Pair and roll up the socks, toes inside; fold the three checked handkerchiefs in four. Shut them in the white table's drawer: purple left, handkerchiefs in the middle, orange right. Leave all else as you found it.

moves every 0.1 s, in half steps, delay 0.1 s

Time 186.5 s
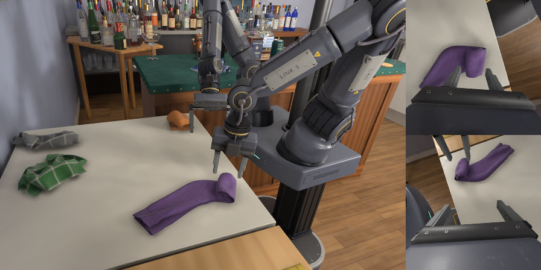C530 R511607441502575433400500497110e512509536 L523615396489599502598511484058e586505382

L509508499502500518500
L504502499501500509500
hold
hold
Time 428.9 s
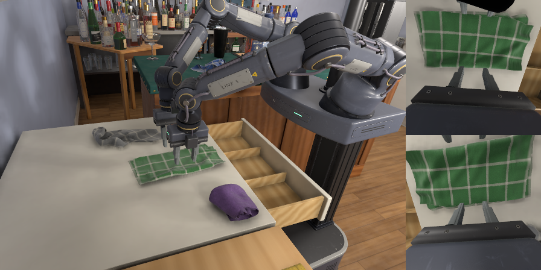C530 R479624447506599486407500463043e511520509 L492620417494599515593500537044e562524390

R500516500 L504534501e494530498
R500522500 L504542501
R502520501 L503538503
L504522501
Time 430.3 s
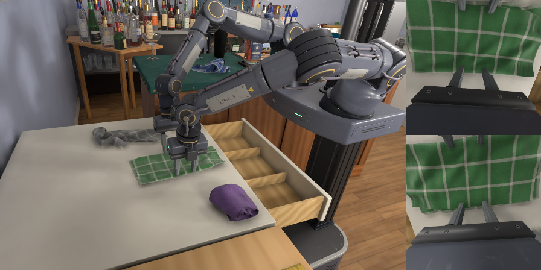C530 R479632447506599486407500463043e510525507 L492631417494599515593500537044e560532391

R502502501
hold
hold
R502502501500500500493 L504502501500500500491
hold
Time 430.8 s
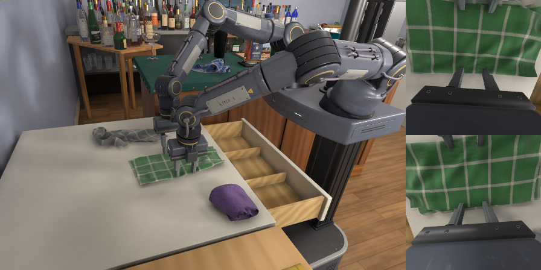C530 R479632447506599486407500463043e510525507 L492631417494599515593500537044e560532391

hold
R502502501500500500504
hold
L504502501500500500503
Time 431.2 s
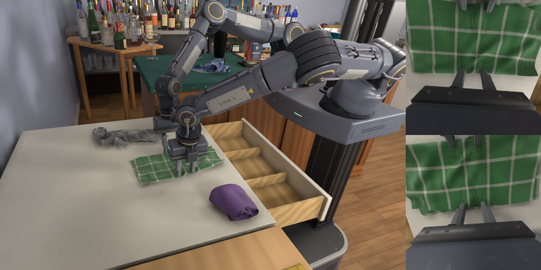C530 R479632447506599486407500463036e510525507 L492631417494599514593501537035e560532391

R504502501500500500493 L504502501500500500495
hold
hold
hold
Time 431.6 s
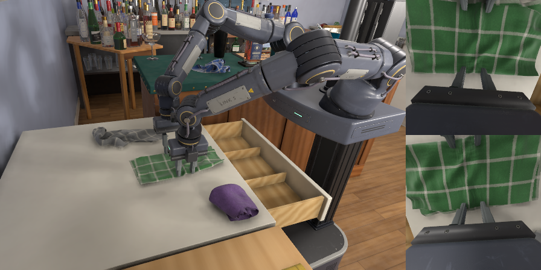C530 R479632447506599486407500463030e510525507 L492631417493599514593501537037e560532391

hold
hold
R502502501500500500494 L504502501501500498493
hold
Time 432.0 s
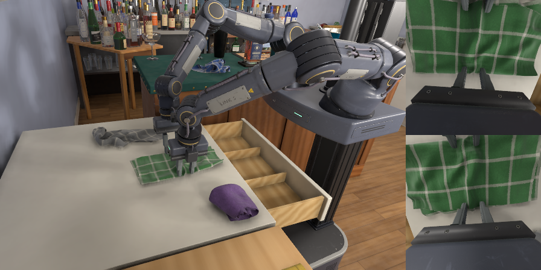C530 R479632447506599486407500463024e510525507 L492631417494599514593501537023e560532391

hold
hold
R504502501500500500494 L504502501500500500494
hold
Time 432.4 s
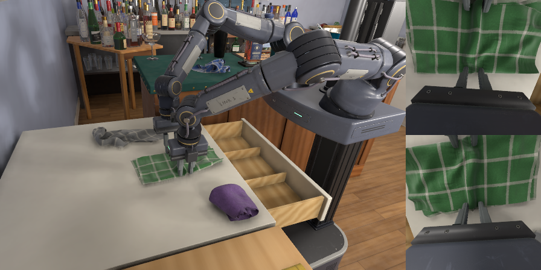C530 R479632447506599486407500463018e510525507 L492631417494599514593501537017e560532391

hold
hold
R502502501500500500493 L504502501501500498494
hold
hold
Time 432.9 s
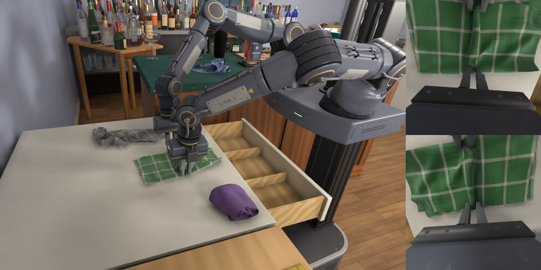C530 R479632447506599486407500463011e510525507 L492631417494599515593501537011e560532391

hold
R504502501500500500496 L504502501500500500496
hold
R502502501 L504502501500500500503
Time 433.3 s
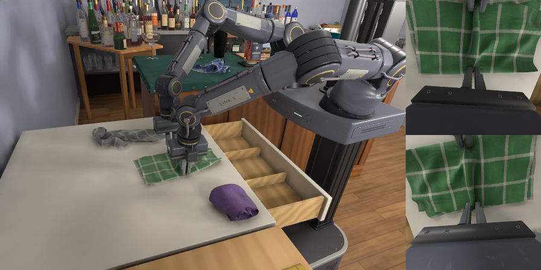C530 R479632447506599486407500463009e510525507 L492631417494599515593501537005e560532391

hold
R502502501500500500495 L502502501501500498495
hold
hold
hold
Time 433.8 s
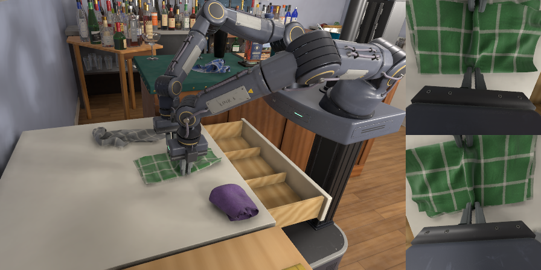C530 R479632447506599486407500463007e510525507 L492631417494599515593500537007e560532391

hold
hold
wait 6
R502494501500498500500 L502494501
R504486501 L502486501500498500500
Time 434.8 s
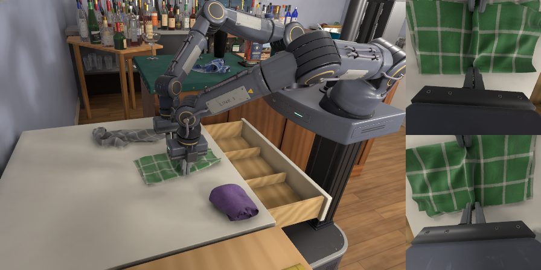C530 R479632447506599486407500463007e510525507 L492631417494599515593500537001e560532391

R504474500 L500474500
R504464500499498502500 L502464501500498500500
R504454501 L501456503
R506448502500500500500 L501450503
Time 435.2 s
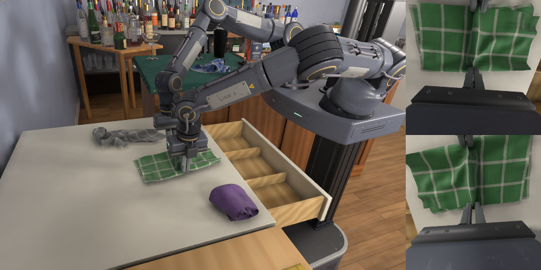C530 R479626446505599486408500462007e511520508 L492626417494599515592500538001e561527391

R506444502 L503444503
R507444503 L505442504500502500500
R507442505500502500500 L506440502
R507442505 L507444503500502500500
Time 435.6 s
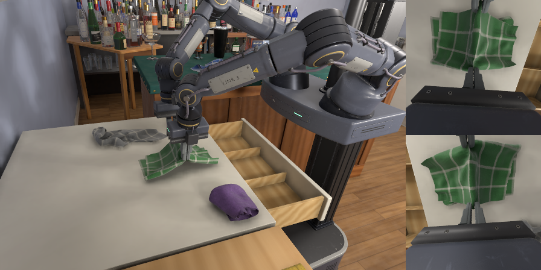C530 R480614447505599486408500462007e513511511 L492614417494599515593500538001e564519390

R511444506 L509444505e512474496
R514442508500502500500 L512442507500502500500e515472495
R520444510 L518444509e516468498
R525448514 L523448513500502500500e520466499
